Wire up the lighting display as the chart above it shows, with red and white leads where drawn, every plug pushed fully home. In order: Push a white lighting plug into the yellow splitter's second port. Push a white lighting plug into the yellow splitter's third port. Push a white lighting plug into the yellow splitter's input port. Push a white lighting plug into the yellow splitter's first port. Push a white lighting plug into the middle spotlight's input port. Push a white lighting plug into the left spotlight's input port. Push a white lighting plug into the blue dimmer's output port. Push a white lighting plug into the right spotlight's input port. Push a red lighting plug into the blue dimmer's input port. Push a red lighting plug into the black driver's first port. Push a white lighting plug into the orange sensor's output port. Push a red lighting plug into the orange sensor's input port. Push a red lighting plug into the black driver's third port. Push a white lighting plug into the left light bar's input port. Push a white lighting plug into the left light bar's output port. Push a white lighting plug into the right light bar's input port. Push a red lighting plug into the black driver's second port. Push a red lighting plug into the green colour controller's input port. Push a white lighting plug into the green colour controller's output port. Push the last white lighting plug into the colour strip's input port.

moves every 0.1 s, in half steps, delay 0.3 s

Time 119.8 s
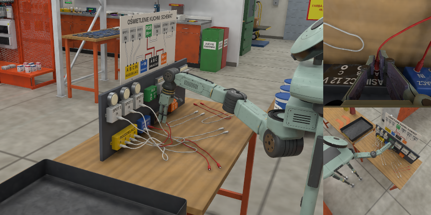C519 R507666690485599506462500408011e587621633

hold
R504498499
R515482492
R532462486500502500500e547478511
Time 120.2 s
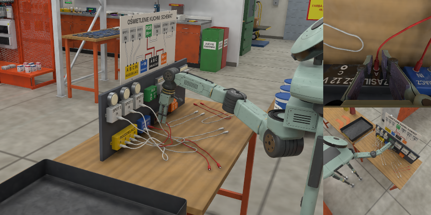C519 R507666690485599506462500408022e587621633

R554444477500514500500
R569438468498530500500
R583434457498548500500
R588434448498560498500e597460502
